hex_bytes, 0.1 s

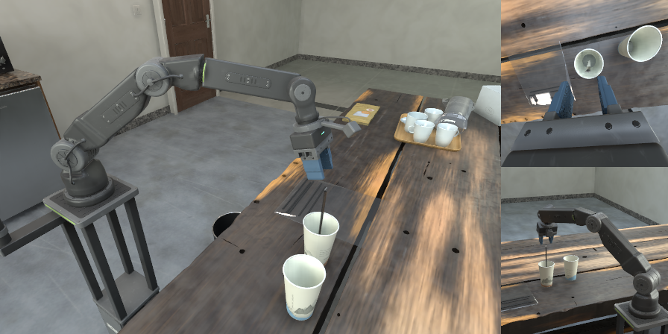R 155 370 595, 28 94 -19, -55 0 -83, 42. Camera 647, -1 52 85, 100 1 0

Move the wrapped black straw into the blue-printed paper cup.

7FF8018078098088038D7
